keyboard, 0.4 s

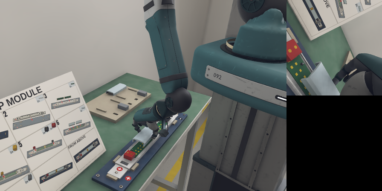R 58 535 817, 16 93 35, -88 -3 47, 27, tips 15 17 124, 16 75 125, 6 45 63. Base. Camera 606, 4 43 90, 100 -9 0

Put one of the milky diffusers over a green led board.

> x15 B 32 0 0.0
